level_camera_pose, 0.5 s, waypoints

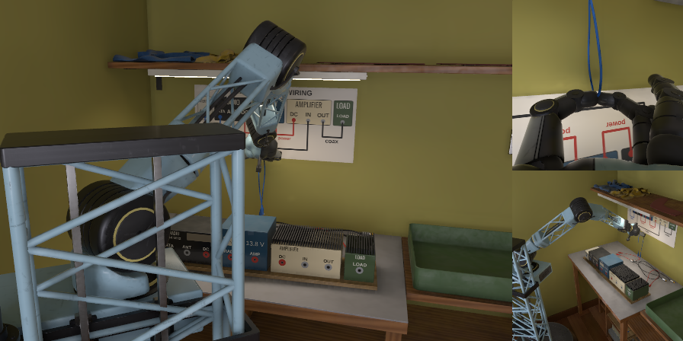R 23 362 1698, 1 52 85, -99 -12 9, 0, tips 0 -10 157, 30 95 176, 0 7 158, -30 108 171. Base. Camera 636, 0 24 97, 100 -1 0
R506590674501552585401488509000t500500500i500500500m500500500r500500500 B500500500

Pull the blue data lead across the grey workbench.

Rt500521484m500468474
